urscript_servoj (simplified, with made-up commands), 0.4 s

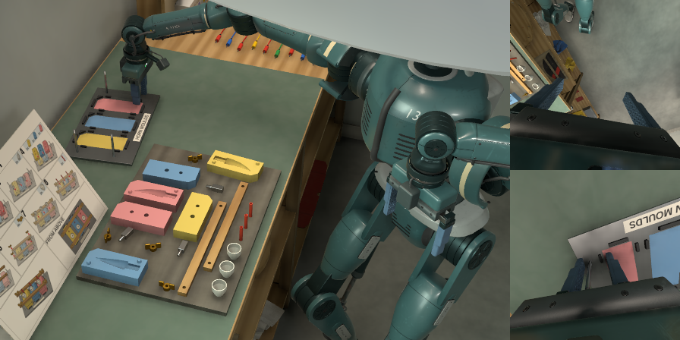R joints 79 81 -102 43 -74 73 -169, 329 -731 23, 0 0 -100, 78 63 0, 40. L joints -10 129 39 116 -45 92 -135, 323 263 345, 0 0 -100, 0 100 0, 110. Torso joints 403. Base. Camera 1149 871 1336, -46 -59 -66, -81 58 4
right: servoj([1.3827, 1.4065, -1.7792, 0.7531, -1.2983, 1.2811, -2.9416])
right: rq_move(163)
left: servoj([-0.1713, 2.2484, 0.6823, 2.0325, -0.7808, 1.6104, -2.3642])
left: rq_move(0)
set_torso([0.403])
set_base([0.000, 0.000, 0.0000])

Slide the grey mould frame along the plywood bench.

right: servoj([1.3782, 1.4020, -1.7768, 0.7387, -1.2853, 1.2860, -2.9539])
right: rq_move(255)
set_base([0.000, 0.000, -0.0002])
